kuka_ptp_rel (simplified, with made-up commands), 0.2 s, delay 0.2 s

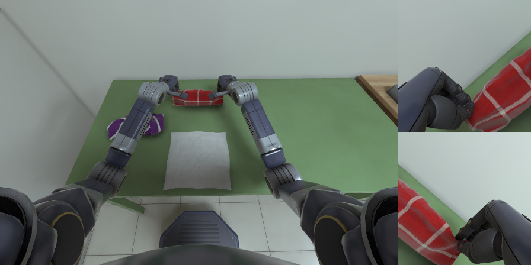R joints 13 38 -32 78 10 -51 12, 679 -103 904, 38 8 -92, 90 18 39, 0, tips 12 41 124, 21 50 126, 1 50 126, -13 47 121, -28 49 110. L joints 19 39 -41 79 11 -50 17, 678 111 904, 38 -7 -92, -91 17 -39, 0, tips 15 -44 124, 21 -50 125, 3 -49 126, -13 -47 122, -27 -49 110. Torso joints 561. Base. Head 0 56. Camera 106 0 1410, 56 0 -83, 0 -100 0

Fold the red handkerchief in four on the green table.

R: PTP_REL {A1 1.06, A2 -4.38, A3 -0.38, A4 2.57, A5 -1.86, A6 2.04, A7 -0.51}
R: GRIP(0.1)
L: PTP_REL {A1 1.45, A2 -4.41, A3 -0.55, A4 2.47, A5 -2.18, A6 1.80, A7 -0.62}
L: GRIP(0.1)
